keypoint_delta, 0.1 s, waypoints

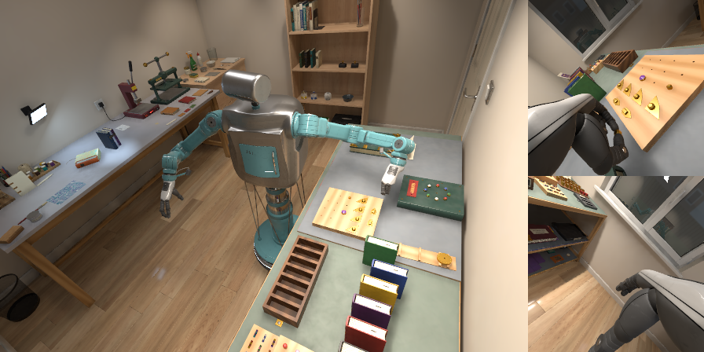R -577 886 921, 0 100 0, -37 0 -93, 96, tips 15 -12 123, 21 106 124, 4 106 125. L 412 925 900, -3 100 -2, 58 4 82, 1, tips 18 -34 106, 18 -56 108, 7 -44 66. Base. Camera 1014, -10 63 77, 99 15 0

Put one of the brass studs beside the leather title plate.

R500500500 L626509503498499498513500501t500498499i501502500m500500500 B500500500
